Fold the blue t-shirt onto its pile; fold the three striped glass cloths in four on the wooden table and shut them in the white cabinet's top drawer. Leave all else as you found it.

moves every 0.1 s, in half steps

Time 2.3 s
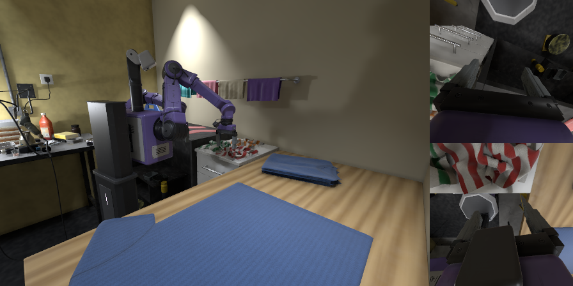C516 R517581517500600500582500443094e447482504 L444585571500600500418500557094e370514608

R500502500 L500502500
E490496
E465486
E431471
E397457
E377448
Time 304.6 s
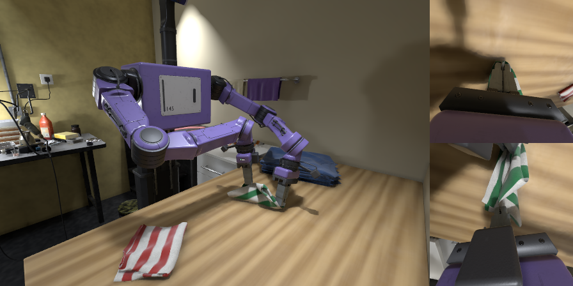C516 R534590423515599501463506407002e457538377 L558601403479596482427473437006e562532497

R510534550465490515500e568486577
R507540547467492515500e559492582
R504540538474494514500
R503534528482496510500
R500524517
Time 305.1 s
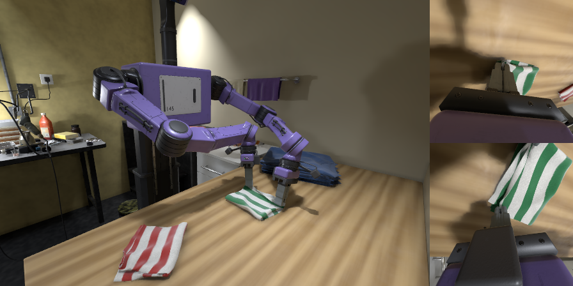C516 R536598432504597477469479407002e468536393 L558601403479596482427473437006e562532497

hold
R496504504501500501500
hold
hold
R496502504503500500522 L500500500499500501518
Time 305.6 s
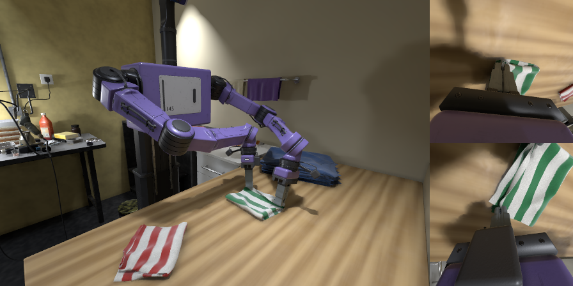C516 R536599433503597475470477408002e469536395 L558601403479596482427473437006e562532497

hold
hold
hold
hold
hold
R499498504
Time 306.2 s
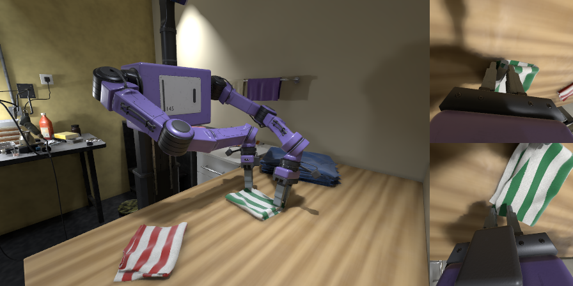C516 R536600433503597476470478407024e469537394 L558601403479596482427472438024e562532497

R501484513 L501494504
R504466521500498500500e511490511 L504486507
R494436517510490499500e500486480 L508474511501500499500
R479416501518482496500e480488443 L508466514503500497500
R460408477525474494500e459490411 L507462516504498493500
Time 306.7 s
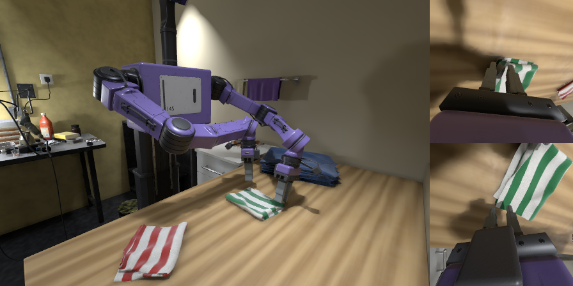C516 R536593436504598478473480406024e469535392 L559598404479596482427472438024e563531498

R446414457524468496500e445492402 L500460517509498489500
R435430440520464500500e434494402 L493460518511500486500
R427442429513462501500e427492406 L489464523513500487500
R421454421507462504500e418494412 L487470521510500490500
R418462415504464504500e413492418 L487478518507500493500
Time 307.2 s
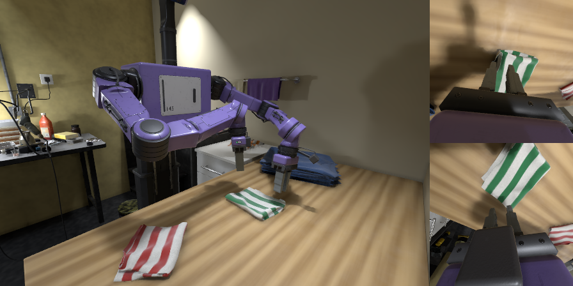C516 R523576424510599496499496400024e455533371 L559589408487599489426483435024e566526499

R415468412506464506500e407492426 L490488510504500496500
R415472412506464506500e401492435 L494494506503500497500
R417474413503462506500e401494446
R423478416501458507500e407492454 L499500501
R430480421499456507500e417490464
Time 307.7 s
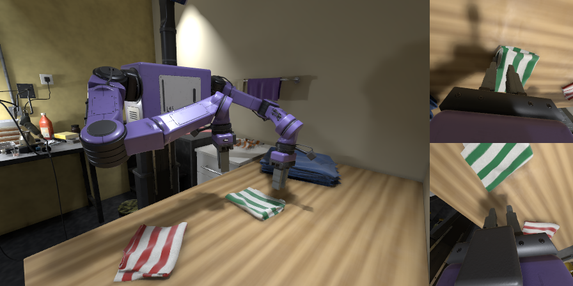C516 R508569407508600501523499403024e435531358 L558587409489599491425486435024e566525499

R437482425499456507500e425486470
R444484429497456506500e432486477
R447484432496456507500e439488481
R452486432496454507500
R456490436496456507500
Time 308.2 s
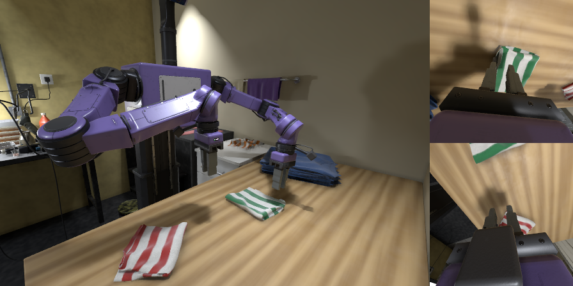C516 R495565390503600501555499417024e419528352 L558587409489599491425486435024e566525499

R466494446497462506500
R475498460499472504500
R485500479497482503500
R492500491499492501500
hold
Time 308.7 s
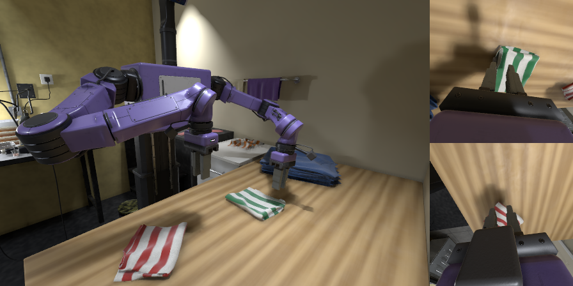C516 R490564382500600500571500429024e413527351 L558587409489599491425486435024e566525499

hold
hold
hold
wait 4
L494506494501500499493
L492514489504500496500
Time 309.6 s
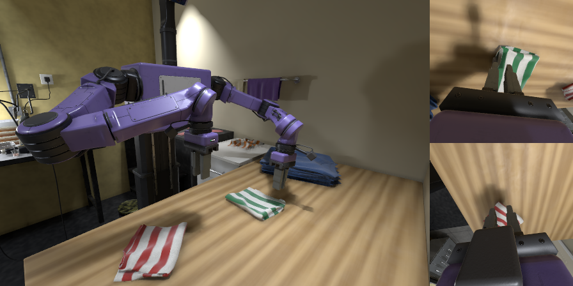C516 R490564382500600500571500429024e413527351 L558588409490599491425486435017e566525499

L486524480506502492493
L486534477507502490500
L485542479509502489497
L490550487510502487500e479522450
L492552494509502489500e479524462
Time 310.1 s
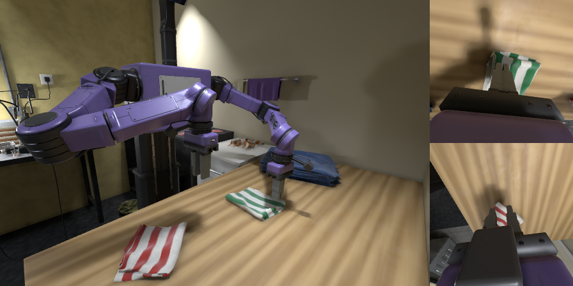C516 R490564382500600500571500429024e413526351 L556596404497600498424496436003e564527490

L496554501506502492500e479528470
L499546501503500494500
L499536501
L499522501
L499510501500500500497
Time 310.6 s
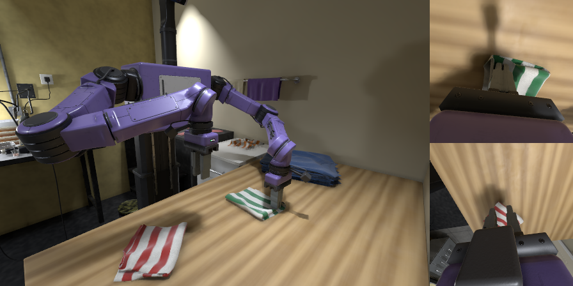C516 R490564382500600500571500429024e413526351 L555604404500600500423500436003e561531487

hold
L497500503500500500506
hold
hold
hold
hold
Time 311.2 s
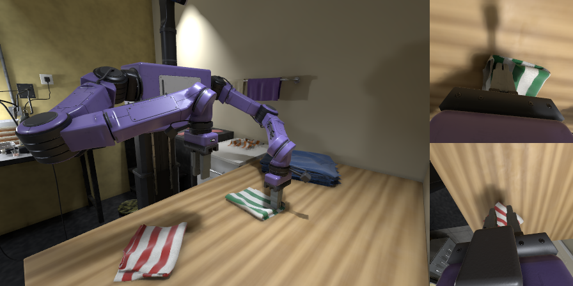C516 R490564382500600500571500429024e413526351 L555604404500600500423500436002e561531487

L499502501500500500540
L499502501500500500540
L499502501500500500529
hold
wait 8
L506502509
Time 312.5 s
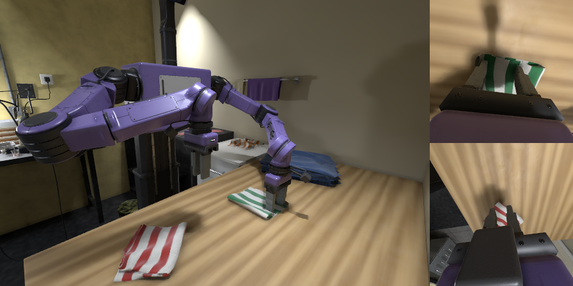C516 R490564382500600500571500429024e413526351 L555604404500600500423500436059e561531487

L514504514
L528504523
L539504528
L545502534e506500523
L549502536500498500500e504502524
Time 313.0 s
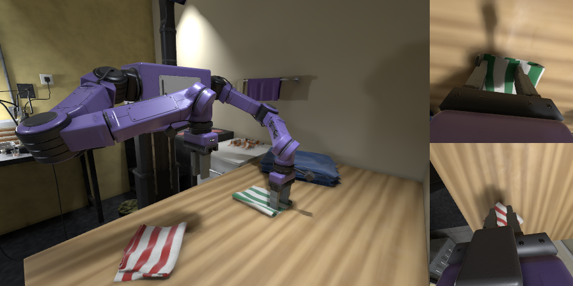C516 R490564382500600500571500429024e413526351 L561604408500600500423500436059e563530491

L548504537500496500500
L551504537
L548502537500496500500
L548502537
L547504536500496500500
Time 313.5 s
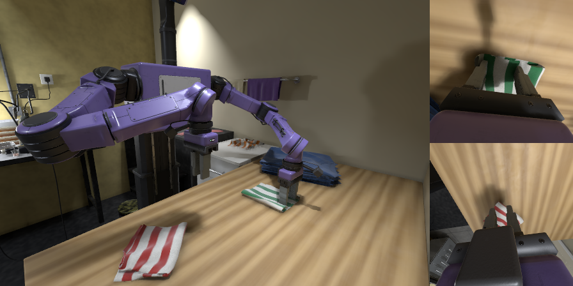C516 R490564382500600500571500429024e413526351 L571604415500600500425500434059e564528498

L547504536500496500500e501500516
L548502537500496500500e500502517
L545502537500496500500
L547504538
L545504534500496500500
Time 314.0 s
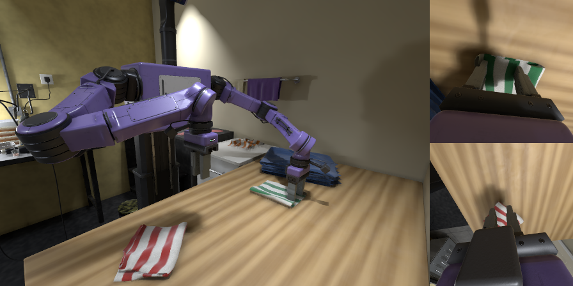C516 R490564382500600500571500429024e413526351 L581604422500600500427500432059e565527504

L539502531
L530502524
L518502516
L508504509
hold
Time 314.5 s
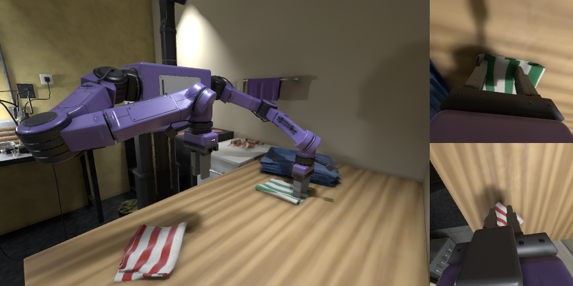C516 R490564382500600500571500429024e413526351 L588604427500600500428500431059e566526506

hold
L497482503
L496460501500498500500e503492497
L490432501499490499500e507482504
L484418501500480500500e507478507
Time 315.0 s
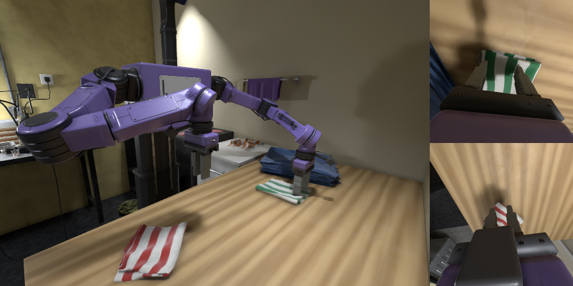C516 R490564382500600500571500429024e413526351 L587597427500600500430500429059e567524508

L475414503500470500500
L469422503500462500500
L460432503500458500500
L456442504500456500500
L450448504501456501500
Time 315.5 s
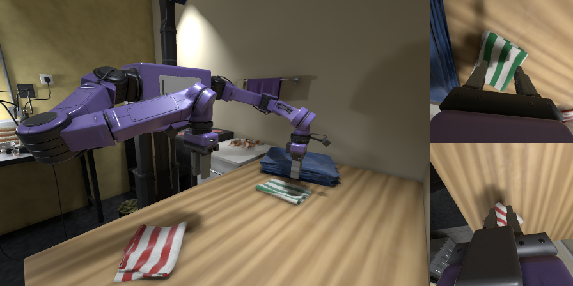C516 R490564382500600500571500429024e413526351 L581583427500600499449500414059e568517512

L450454504501454501500e504484493
L453460504501454501500e503488492
L455466503501454501500e503490492
L459470504500456500500e503490492
L459472504500456500500
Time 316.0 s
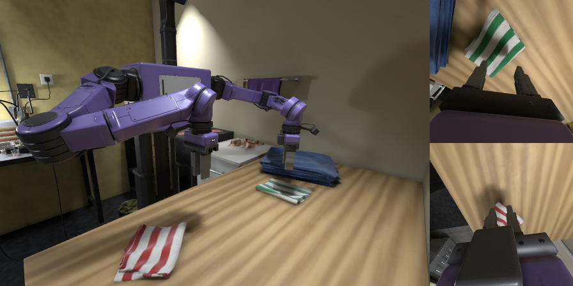C516 R490564382500600500571500429024e413526351 L571573428500600500484500401059e569513513

L460474506500456500500
L459474504500456500500
L462476504501456501500
L462476504501456501500
L462478504501456501500
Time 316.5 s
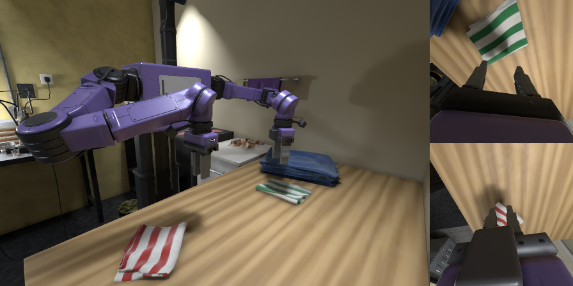C516 R490564382500600500571500429024e413526351 L564568428500600500513500401059e570510513

L462480504500456500500e503490489
L462482504500456500500e501496487
Re507510504 L460484506500456500500
L462486504500456500500
R499502501 L462488504500456500500
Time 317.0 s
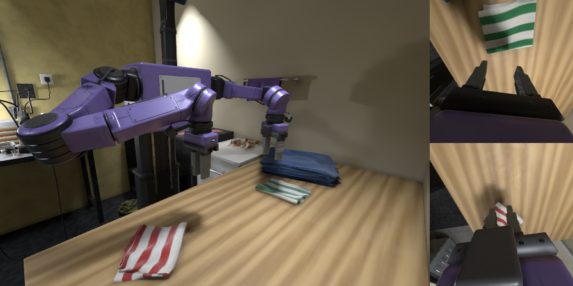C516 R490564382500600500571500429024e413527351 L556564429500600500544500410059e570507513

L463490506500456500500
L463492506500458500500
L469496506500464500500
L476498504500472500500
L486500503500482500500
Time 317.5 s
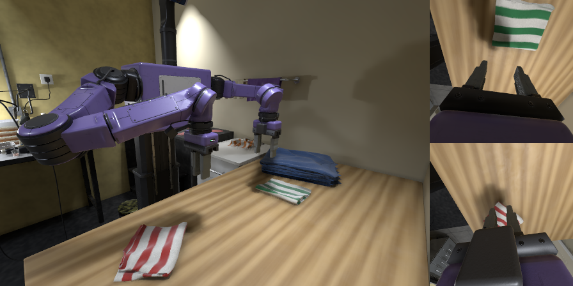C516 R490564382500600500571500429024e413527352 L549562429500600500569499428059e571505512

hold
hold
hold
hold
B500500503
B500500509
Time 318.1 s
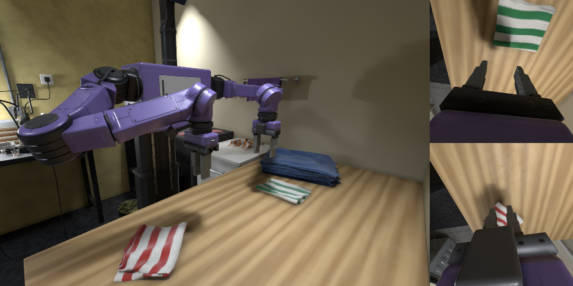C516 R490564382500600500571500429024e413527351 L548562429500600500571500429059e571504512

B500500518
B500500525
B500500532
R500500503 B500500539
B500500546
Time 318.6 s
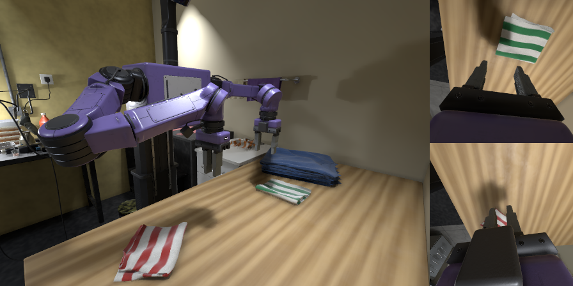C516 R499564387500600500578500437024e424527349 L553562441500600500578500437059e567504523

R500500503 L498500504 B500500552
B500500558
B500500563
B500500569
R499502503 B500500573
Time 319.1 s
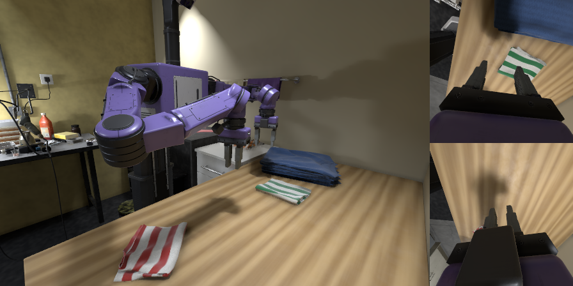C516 R515564400500600500588500453024e450527348 L557562462500600500588500453059e554504548

B499500577
L497502503 B499500581
B500500586
B501500588
B501500590
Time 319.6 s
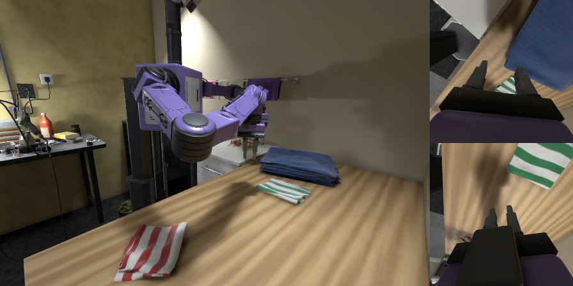C516 R535564426500600500598500483024e485527356 L555562499500600500598500482059e529504576

B500500592
B500500593
B499500595
B500500594
B500500593
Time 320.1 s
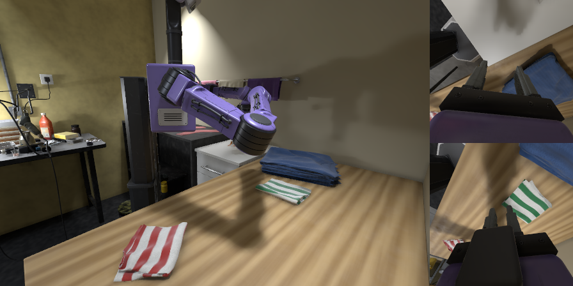C516 R546564456500600501599500515024e522527377 L542562531500600501599500514059e491505599

B500500592
L493502507498500500500 B500501590
B500501586
B500501582
L500502500 B500501579
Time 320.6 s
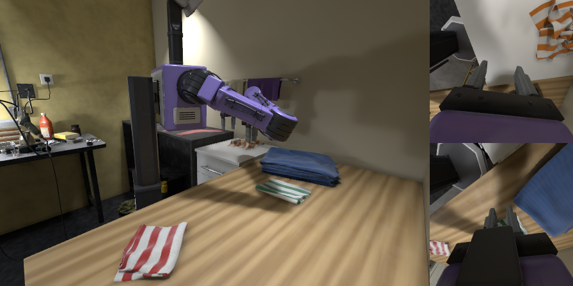C516 R546564488500600500590500543024e548527406 L520562559500600500590500543059e450505608

B500501576
B500501571
B500501565
L506504502 B500501559
B500501553
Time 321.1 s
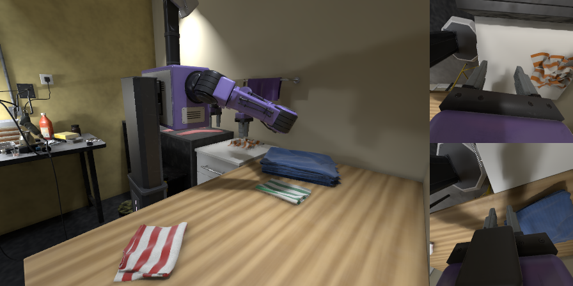C516 R540564510500600500579500561024e561528434 L500562574500600500579500561059e419505606

B500501547
R494498500 B500501541
L493500499 B499501534
B499501527
R500502500 B500501520
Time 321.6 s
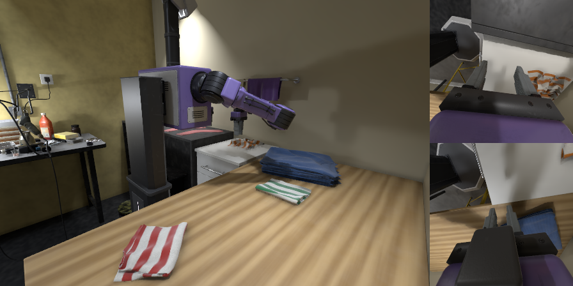C516 R534564523500600500569500572024e566527451 L485562581500600500569500572059e402505602

B500501512
R499502501 L501504501
L499502501
hold
hold
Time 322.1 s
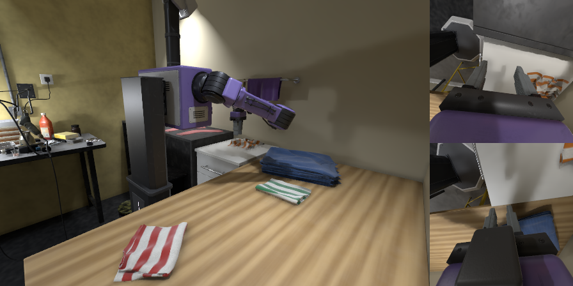C516 R534564524500600500568500573024e566527453 L484562581500600500568500573059e399505601

hold
hold
hold
hold
R504502510500492500518 L506504503500502500493 B500500500
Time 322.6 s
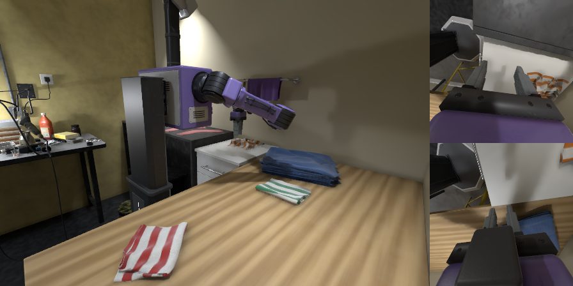C516 R534564524500600500568500573024e566527453 L485562581500600500569500573059e400505601

R512502522500484500500 L518506508500504500500
R521506538500470500500 L534510512500508500493
R529508549500462500500e490522507 L545514516500510500500
R535512555500454500500e488522511 L550518516500510500497
R536514556500454500500e493512510 L550520516500510500500
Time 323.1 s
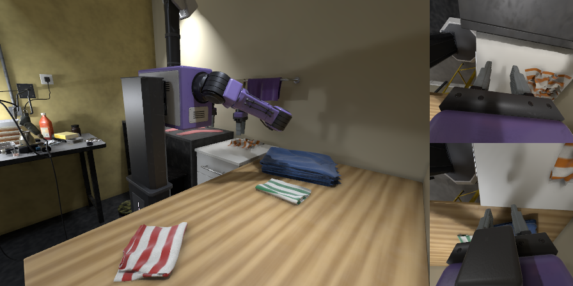C516 R539565531500600500552500586042e564530458 L491564583500600500572500569042e406506602

R536516554501452499500 L550520516499512499500
R535518552501452499500 L549522514499512499500
R534520551501452499500 L548524516500512497500
R534522551500452500500e492510512 L546526514501512499500e568518491
R534524551500452500500e492508512 L545528516501512499500e566520488
